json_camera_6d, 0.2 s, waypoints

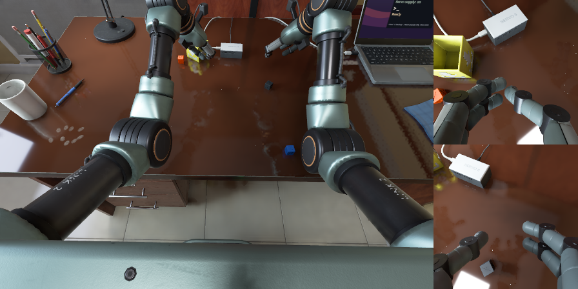R 193 -298 658, -22 2 98, 91 -35 21, 42, tips 0 -31 145, 12 29 146, -12 29 146. L -33 -292 669, 32 10 94, 77 55 -33, 0, tips 0 7 145, 12 -7 147, -12 -11 147. Camera 1259, 0 -51 -86
{"right": {"position": [0.193, -0.298, 0.658], "rotation": [-0.344, -0.937, -0.056, 0.914, -0.348, 0.208], "gripper": 0.042, "thumb": [0.000, -0.031, 0.145], "index": [0.012, 0.029, 0.146], "middle": [-0.012, 0.029, 0.146]}, "left": {"position": [-0.033, -0.292, 0.669], "rotation": [0.549, -0.830, -0.096, 0.771, 0.547, -0.326], "gripper": 0.000, "thumb": [0.000, 0.007, 0.145], "index": [0.012, -0.007, 0.147], "middle": [-0.012, -0.011, 0.147]}}

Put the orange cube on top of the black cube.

{"right": {"position": [0.193, -0.298, 0.658], "rotation": [-0.344, -0.937, -0.056, 0.914, -0.348, 0.208], "gripper": 0.043, "thumb": [0.000, -0.030, 0.145], "index": [0.012, 0.029, 0.146], "middle": [-0.012, 0.029, 0.146]}, "left": {"position": [-0.034, -0.293, 0.669], "rotation": [0.547, -0.832, -0.094, 0.772, 0.544, -0.328], "gripper": 0.000, "thumb": [0.000, 0.008, 0.145], "index": [0.012, -0.007, 0.147], "middle": [-0.012, -0.008, 0.147]}}
